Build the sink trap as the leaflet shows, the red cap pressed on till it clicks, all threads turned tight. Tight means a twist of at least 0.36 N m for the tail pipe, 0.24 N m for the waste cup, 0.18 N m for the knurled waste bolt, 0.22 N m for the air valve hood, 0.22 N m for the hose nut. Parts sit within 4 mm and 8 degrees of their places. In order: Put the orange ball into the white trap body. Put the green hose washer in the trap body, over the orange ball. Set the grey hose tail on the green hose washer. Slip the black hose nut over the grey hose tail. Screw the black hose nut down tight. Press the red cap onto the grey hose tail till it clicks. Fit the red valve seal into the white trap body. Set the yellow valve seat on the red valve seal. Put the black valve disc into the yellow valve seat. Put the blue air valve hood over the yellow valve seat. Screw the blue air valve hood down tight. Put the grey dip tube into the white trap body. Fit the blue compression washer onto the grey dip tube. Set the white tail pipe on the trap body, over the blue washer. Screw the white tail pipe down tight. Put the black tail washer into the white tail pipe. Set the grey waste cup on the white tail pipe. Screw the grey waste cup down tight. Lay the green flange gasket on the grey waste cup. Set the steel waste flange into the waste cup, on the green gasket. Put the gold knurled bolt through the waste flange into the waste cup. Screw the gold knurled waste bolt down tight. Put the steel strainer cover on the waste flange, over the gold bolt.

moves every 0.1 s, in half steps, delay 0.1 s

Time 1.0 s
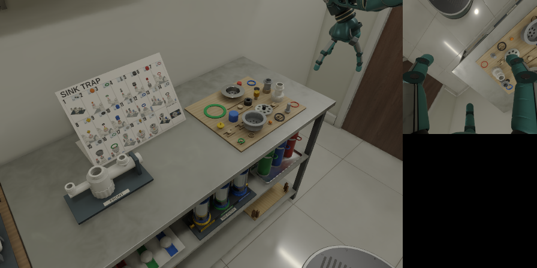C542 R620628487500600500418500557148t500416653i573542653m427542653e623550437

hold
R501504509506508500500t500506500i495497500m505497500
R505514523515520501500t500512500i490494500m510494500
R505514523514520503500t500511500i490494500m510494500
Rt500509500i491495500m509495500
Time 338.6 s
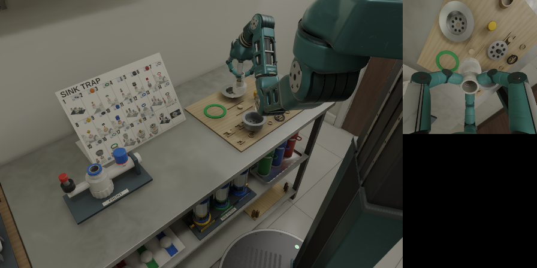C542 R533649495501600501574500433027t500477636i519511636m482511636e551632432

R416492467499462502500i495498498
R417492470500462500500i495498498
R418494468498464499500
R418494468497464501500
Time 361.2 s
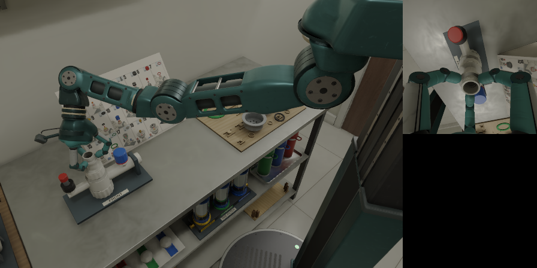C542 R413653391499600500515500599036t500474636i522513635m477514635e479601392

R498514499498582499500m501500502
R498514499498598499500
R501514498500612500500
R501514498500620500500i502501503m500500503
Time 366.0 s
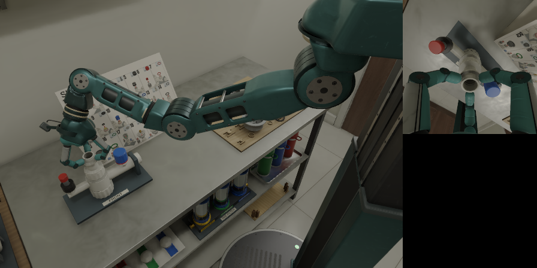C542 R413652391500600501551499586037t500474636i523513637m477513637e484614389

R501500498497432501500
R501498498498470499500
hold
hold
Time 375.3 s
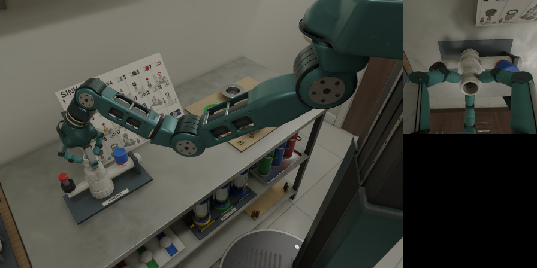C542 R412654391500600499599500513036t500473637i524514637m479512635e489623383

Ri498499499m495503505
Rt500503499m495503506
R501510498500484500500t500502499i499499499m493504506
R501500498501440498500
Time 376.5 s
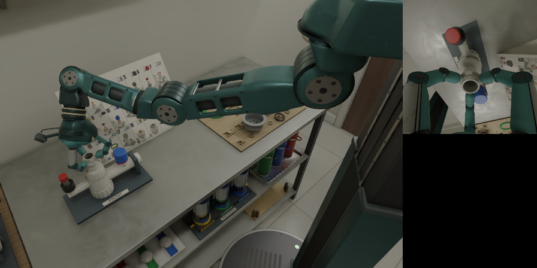C542 R412653391500600500517500599039t500473636i524514636m475514637e479603391

hold
R500500500
Rt500502500i498499500m503498499
Rt500504500i496498500m505497499
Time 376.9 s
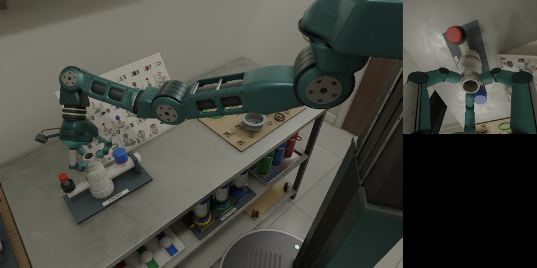C542 R413653391500600500516500599039t500473636i524514636m476514637e479602391

Rm504497500
Rt500503500i496498500m504498500
Rt500503500i496498500m500500501
Ri501500500m499500500
Rt500500501
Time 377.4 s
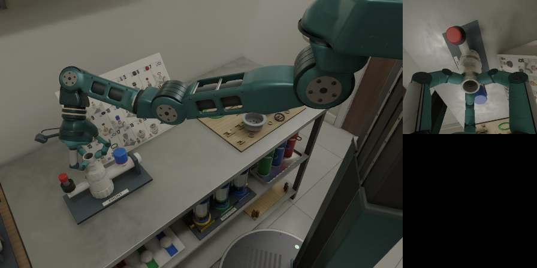C542 R412653391500600500516500599030t500478636i521512637m479512637e479602391

Rt500505497i490494494m511494494
Rt500512492i480489486m520489486
Rt500513491i480488485m520489485
Rt500511492i481489486m518490487
Rt500513491i479488484m520488485
Rt500515490i477487482m522487482
Rt500516489i476486481m523487481
hold
R500500500500502500500
R500500500500508500500
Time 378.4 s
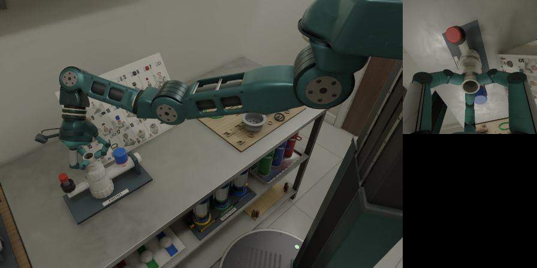C542 R412653391500600500516500599027t500479635i519511636m481511636e479602391

R500500500500514500500
R500500500500524500500
R500500500500532500500
R500500500500536500500
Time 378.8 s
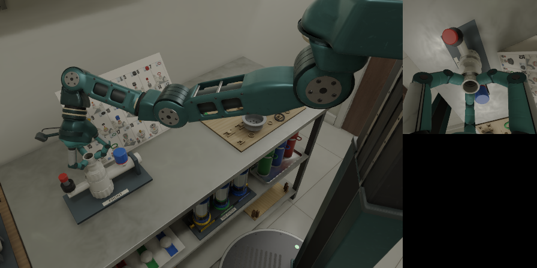C542 R412653391500600500526500597027t500479636i519511636m481511636e480606391

R500500500500534500500
R500500500500528500500
R500500500500522500500
R500500500500514500500
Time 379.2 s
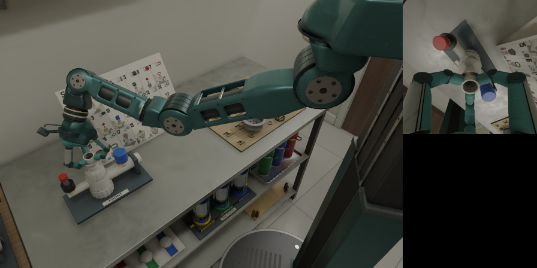C542 R412653391500600501547500588026t500480635i519511636m481511636e483611390

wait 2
Rt500512492i482489487m519490487
Rt500504497i493496496m507496496
Rt500499500i500500501m500500501
Rt500498500i501501500m499501500
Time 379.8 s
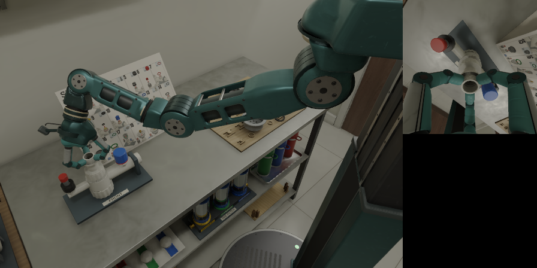C542 R412653391500600501551500586027t500479635i519511636m481511636e483612390

Rt500498500i502501500m498501500
Rt500498499i502501499m498501499
Rt500496500i503502500m497502500
Rt500497500
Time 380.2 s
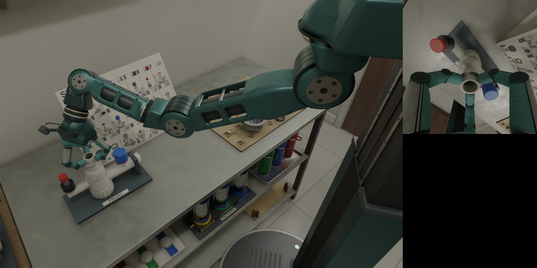C542 R412653391500600501552500585032t500476635i521512636m478512636e483612390

hold
Rt500499501
Rt500499501
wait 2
R501478503t500495500i504503500m496502500
R506458508500502500500
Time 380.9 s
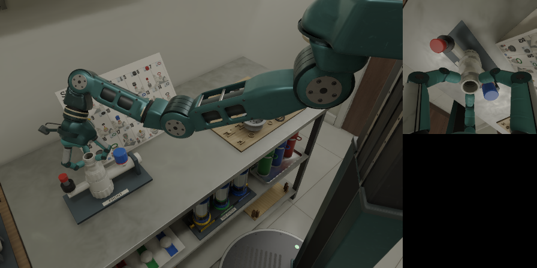C542 R412653391500600501552500585038t500473636i523513637m476514636e483612390

R518456534500508500500
R535466560500514500500t500499500
R548478584498520499500
R555484593497524501500
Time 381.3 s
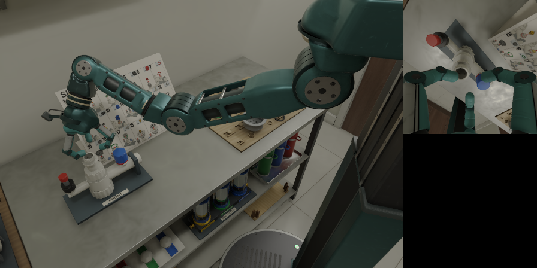C542 R416645397500600501557500582047t500468636i527516637m473516636e485613394

R561490594497526501500
R564492591497528501500
R567496590497528501500
R570500587497528501500
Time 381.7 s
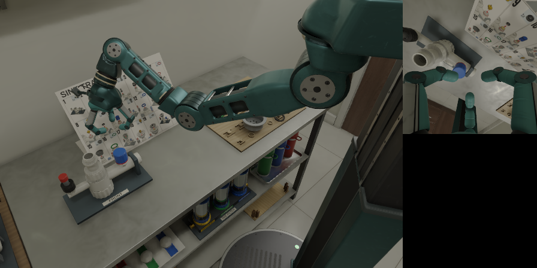C542 R429642417498600499571502570047t500468636i527516637m473516636e493619404

R572504586497530501500
R578506583499530502500
R582510576499530502500
R586512569499530504500
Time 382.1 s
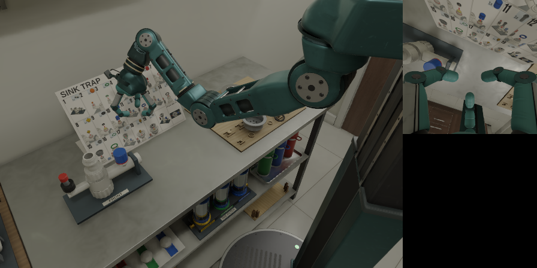C542 R444643436496600498585505553047t500468636i527516637m473516636e504625413

R588516564499530504500
R592518558499530504500
R597522552499532504500
R599524546499532504500
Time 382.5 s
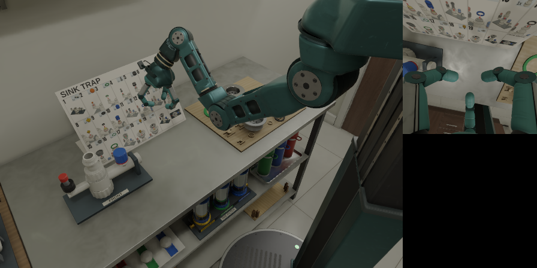C542 R463646450492600498594509533047t500468636i527516637m473516636e517632418

R600526542499532504500
R601526538499532504500
R602528535499534504500
R603530533499534502500
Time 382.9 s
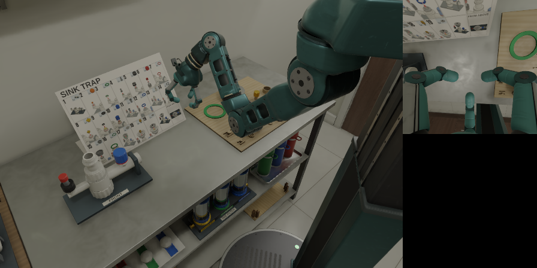C542 R485652459487599499599513509047t500468636i527516637m473516636e532640417

R604530531501534503500
R602528528501534503500
R601528526501534503500
R601528526501536503500
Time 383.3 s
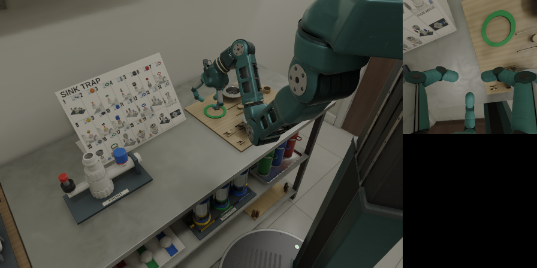C542 R507658466485599503597516484047t500468636i527516637m473516636e546646413

R602528524501536503500
R600526523503534503500
R598526522503534503500
R600528523501534503500
